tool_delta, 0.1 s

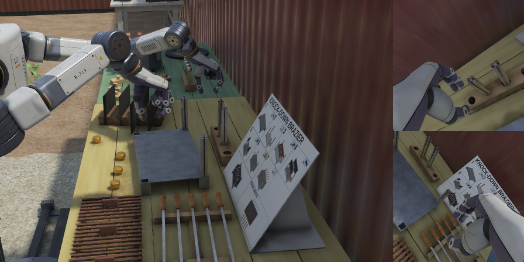R -122 440 1148, 0 100 0, 85 0 53, 36, tips 15 21 124, 24 72 125, 6 72 125, -10 40 66, -21 39 60. L 35 521 1587, -1 100 0, -99 -1 -15, 36, tips 15 -21 125, 23 -73 126, 7 -72 125, -10 -40 66, -21 -39 60. Base. Camera 732, -1 39 92, 100 2 0

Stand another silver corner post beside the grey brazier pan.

R500500500500500500501t500500500i500500500r500500500l500500500 L518468502501501503501t500500500i500499500m500500500r500500500l500500499 B500500500
